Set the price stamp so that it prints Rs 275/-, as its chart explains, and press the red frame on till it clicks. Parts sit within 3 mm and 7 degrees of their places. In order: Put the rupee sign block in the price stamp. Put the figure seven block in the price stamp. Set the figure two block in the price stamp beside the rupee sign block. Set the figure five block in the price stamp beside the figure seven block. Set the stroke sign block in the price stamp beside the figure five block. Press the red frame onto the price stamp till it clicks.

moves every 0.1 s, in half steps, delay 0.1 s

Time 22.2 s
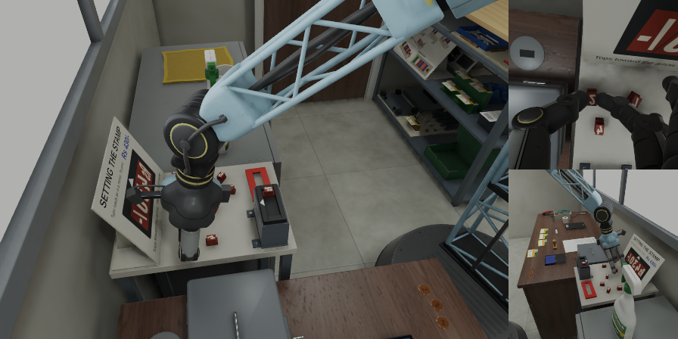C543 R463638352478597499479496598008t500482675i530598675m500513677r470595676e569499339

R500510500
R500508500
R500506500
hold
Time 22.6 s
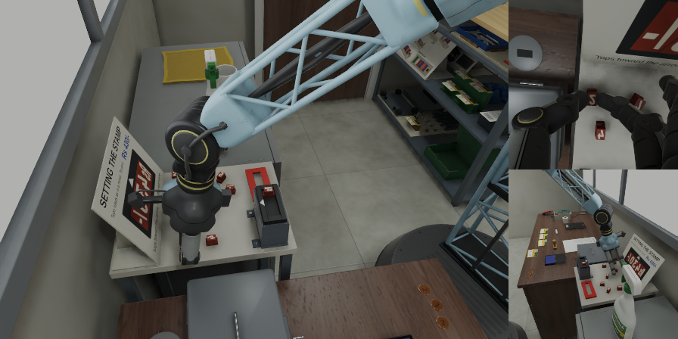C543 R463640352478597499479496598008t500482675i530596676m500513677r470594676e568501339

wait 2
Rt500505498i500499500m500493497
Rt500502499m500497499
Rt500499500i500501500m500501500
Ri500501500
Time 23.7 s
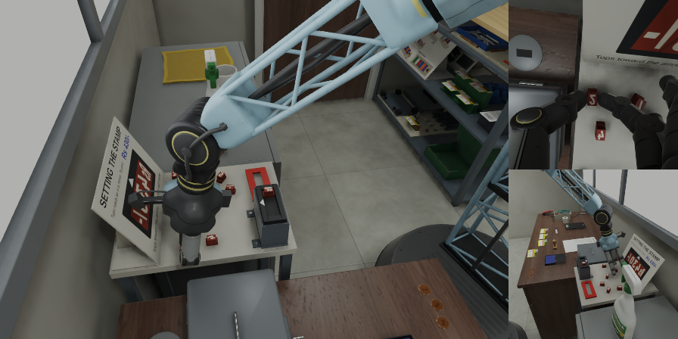C543 R463641352477597499479496598013t500479675i530596676m500516678r470594676e568501339

Rt500497500i500517490r500520488
R500498500i500516489r500516489
R500490500i500513490r500514490
R501478501i500510492r500510492
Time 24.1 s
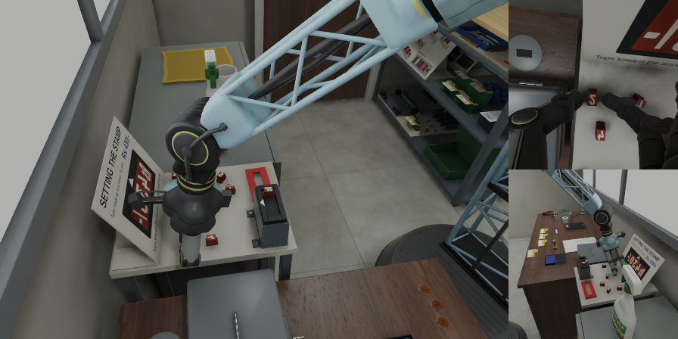C543 R463640352477597499479496598024t500475675i530614666m500522678r470614665e568501339

R500466503500502503500i500507494r500506495
R500462508499504507500r500502498
R500468517497510514500
R499480527496516521500r500503497
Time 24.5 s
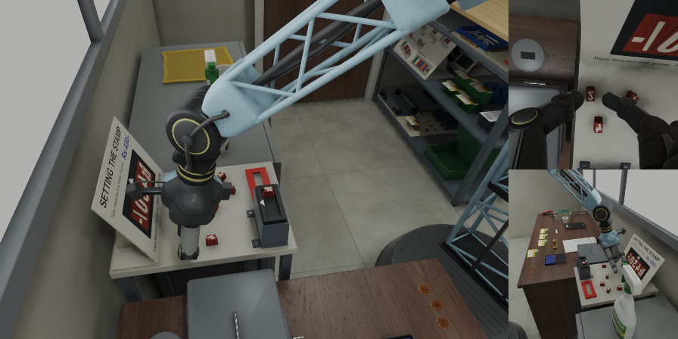C543 R463634353474597499481496598024t500475676i530624657m500522678r470621661e571494340

R498490534495520526500r500505496
R498496537496522527500
R499500538499522527500
R499504533499520527500
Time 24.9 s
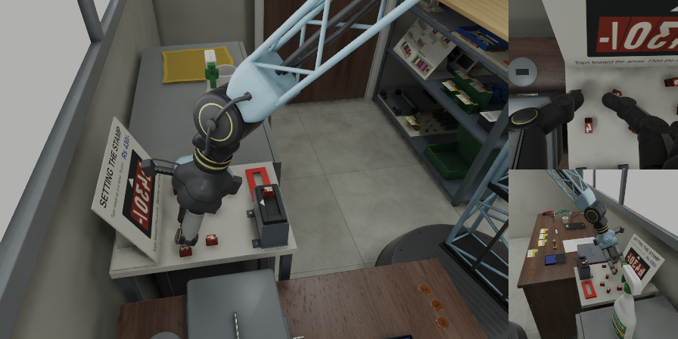C543 R462632360458591501496497600024t500475676i530624657m500522678r470623659e572486346

R502508530500518523500
R499504527500514517500r500502498
R502504518502510513500
R499502513502508513500
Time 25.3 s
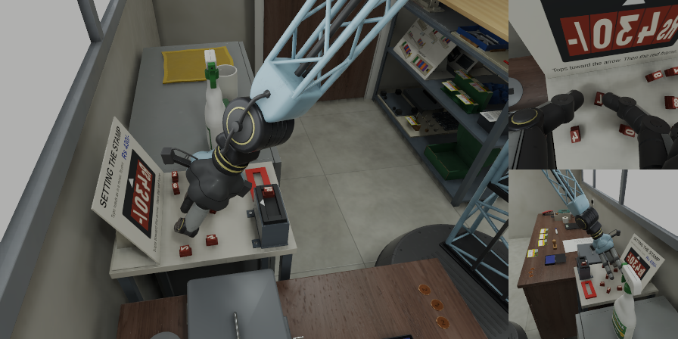C543 R462633366445583507508497600024t500475676i530624657m500522678r470623658e566480365

R499504513500508511500
R496502513499508510500
R499500507499504507500
hold
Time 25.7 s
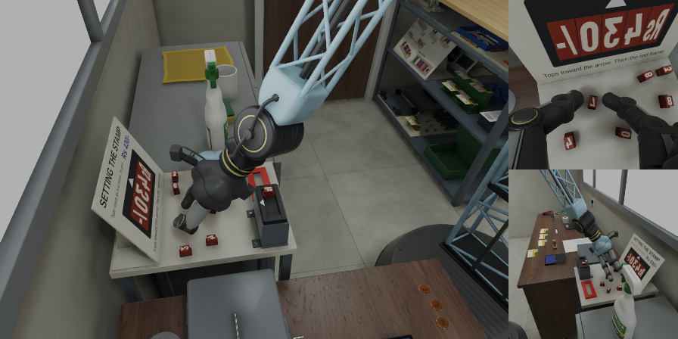C543 R462633368440579511514497599024t500475676i530624657m500522678r470623659e563480375

hold
hold
R501514499t500501500m500499500r500502498
R501526499m500498500
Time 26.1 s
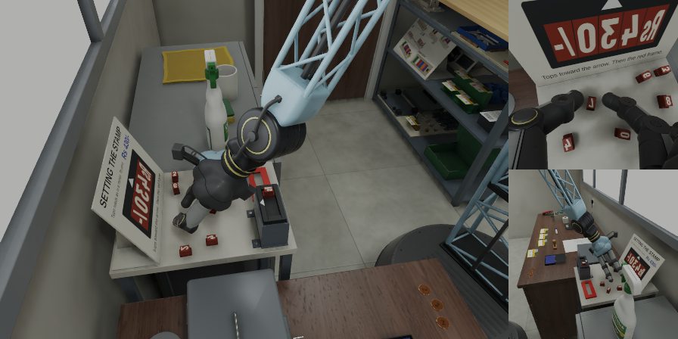C543 R462633368439579511513497599024t500475676i530624657m500522678r470623659e562480376

R501532499t500504499i500496504m500494498r500499500e486524509
R501528499t500502500i500501500m500499500r500502498e487522510
R500520500500502500500i500500501m500498500e490516507
R500516500t500500501i500501499m500502501e492512506
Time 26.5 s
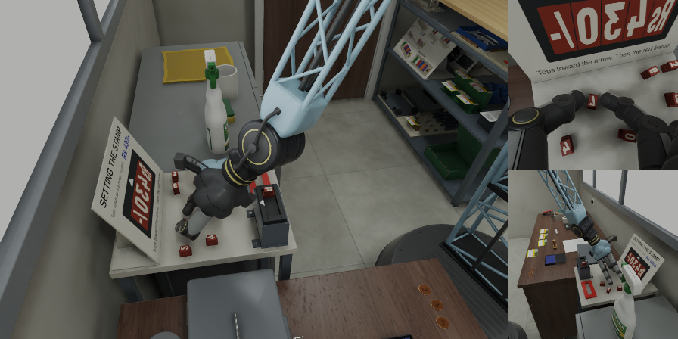C543 R462639368439579511513497599018t500477675i530624658m500519677r470620661e560485377

Rt500501500m500499500e494508503
R501504501t500500501m500501500r500505496
hold
Rr500503497
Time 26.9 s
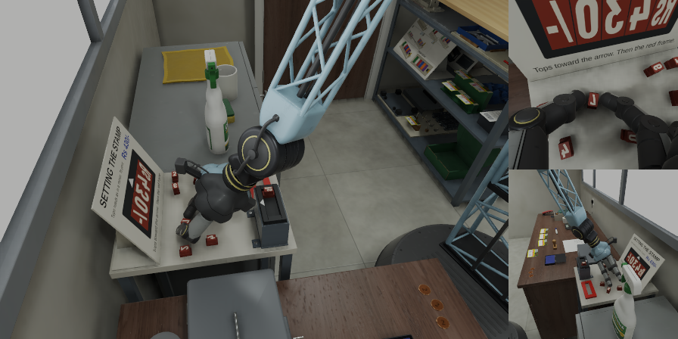C543 R462641368439579511514497599019t500477676i530624657m500520677r470623659e559486378

Rt500502500m500499501
Rt500506500m500496501
hold
Rt500506500m500494500
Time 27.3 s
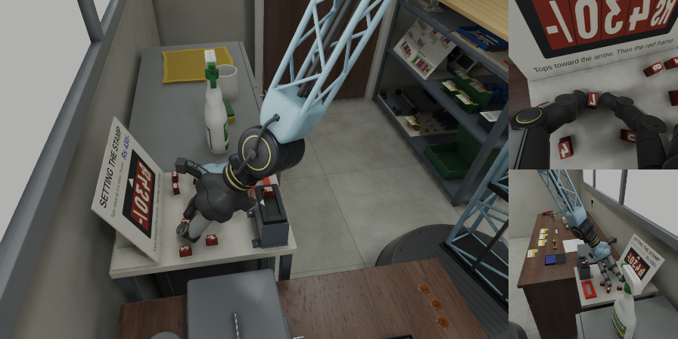C543 R462641368439579511514497599015t500480676i530624657m500518678r470625657e559486378

Rt500506500m500494500
Rt500502499m500497499
Rt500504498i500498502m500493497r500497502
Rt500506496i500494505m500488494r500493506
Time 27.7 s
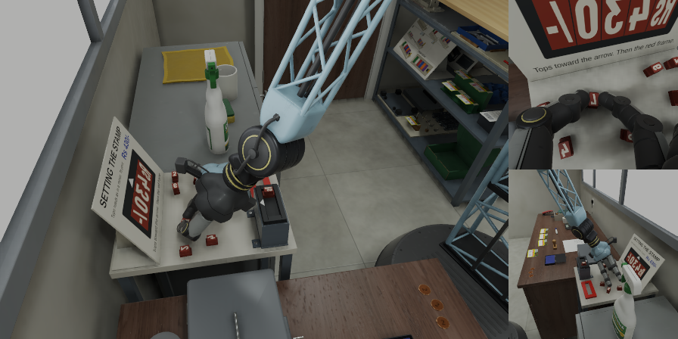C543 R462641368439579511514497599010t500483676i530624657m500516679r470624657e559486378

R500498500t500508496i500493506m500487494r500493506
R500490500t500508497i500492506m500487495r500492506
R500478500i500492506r500492506
R500466500i500492506r500492506
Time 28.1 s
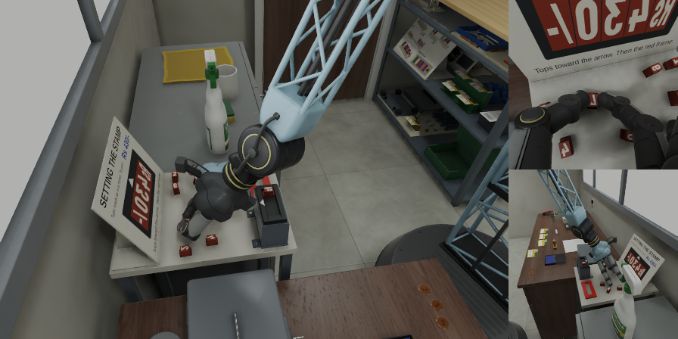C543 R462640368439579511514497599008t500484675i530616664m500515678r470616664e560485378

R503458500500504500500i500492505r500492505
R507456499500514500500i500492505r500492505
R514458494500524500500i500492505r500492505
R515460493500530500500i500492505r500492505e532478442
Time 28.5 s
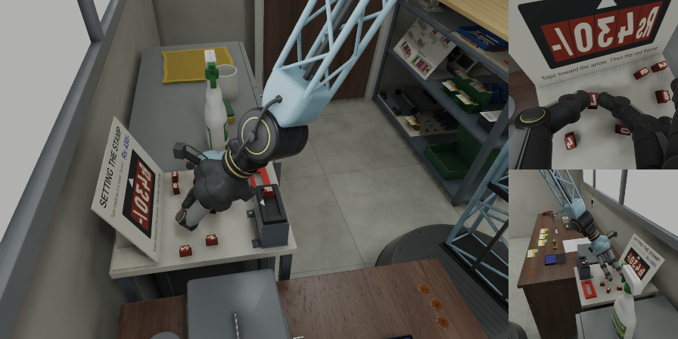C543 R463630368440579516523497597008t500484676i530606671m500515678r470605671e566478369

R517462494500532500500i500493504r500492504e520480477
R517466497501536499500e513482498
R520464494501538499500e510486501
R523460491503540500500i500498501r500496501e510486501
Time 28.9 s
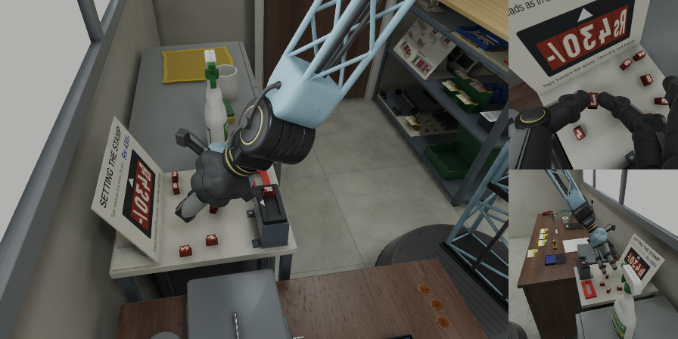C543 R467623367446579530545497589008t500484676i530599675m500515678r470597675e569474366

R521456493501542501500e507488501
R521458496500542500500e506492500
R520462494501542499500
R520470494501542499500
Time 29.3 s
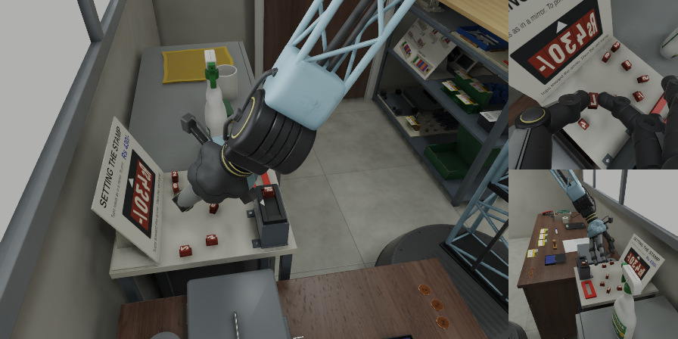C543 R472614366457579544569497573008t500484676i530598675m500515678r470594676e571472366

R518484496500542500500
R518496496500542500500
R518502496500542500500
R518504496501542499500
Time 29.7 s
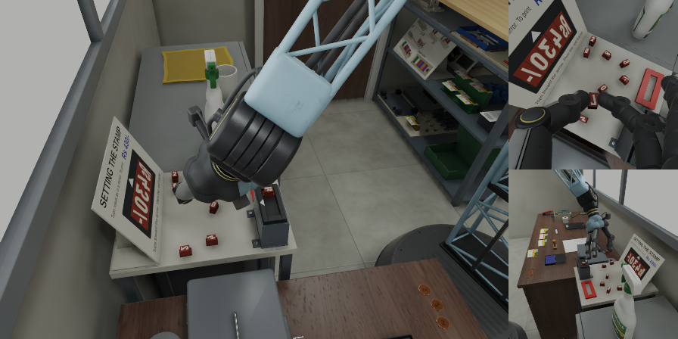C543 R476612365472579554587497549008t500484676i530598675m500515678r470594676e569476364

R518504496501542499500
R518504496500542500500
R520504497500542500500
R518502498500542500500
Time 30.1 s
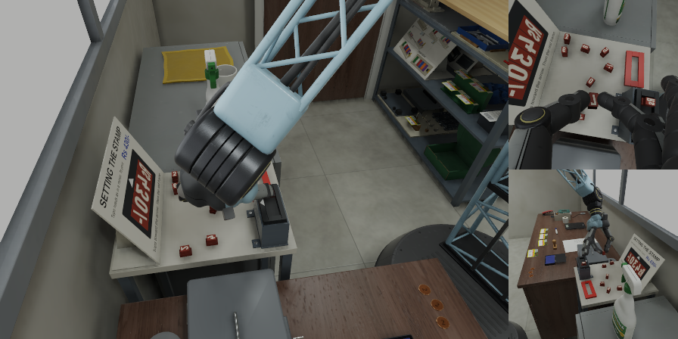C543 R481613365489579560598497522008t500484676i530598675m500515678r470594676e566482362

R518504498500542500500
R517504497500542500500
R520504497501542499500
R518502498501540499500
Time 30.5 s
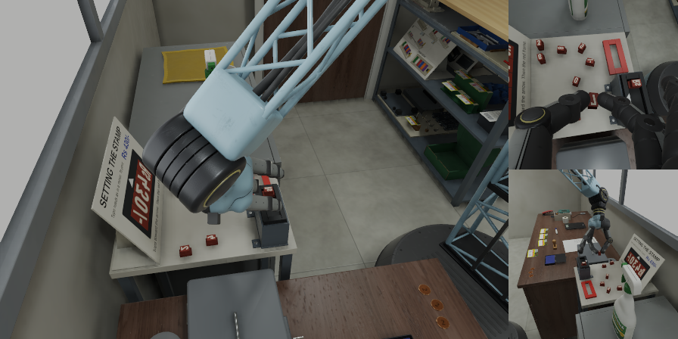C543 R485614364507579561600497492008t500484676i530598675m500515678r470594676e563489362

R520504500500540500500
R518504501500542500500
R518504501500542500500
R520504500500542500500
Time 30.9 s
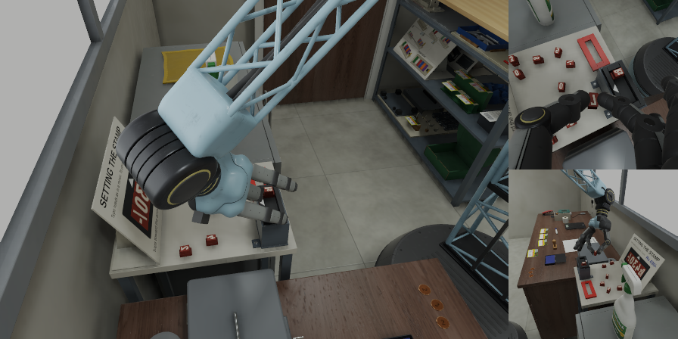C543 R489615364524579556593497464008t500484676i530598675m500515678r470594676e560495363

R520502500500542500500
R521504501500542500500
R520506503499542499500
R520504503499542499500
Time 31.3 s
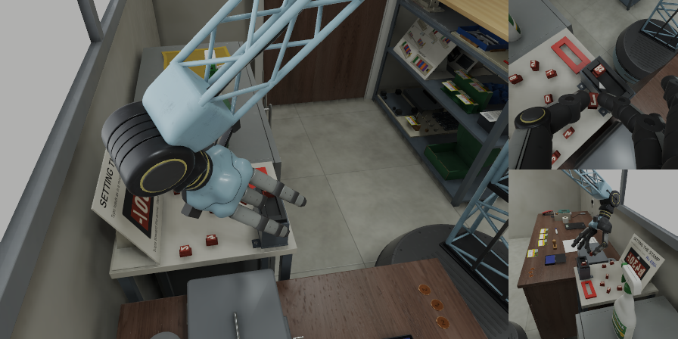C543 R494616363540579547579497438008t500484676i530598675m500515678r470594676e557498366

R521502501499540499500
R521504501500540500500
R521504501500542500500
R521504501500542500500
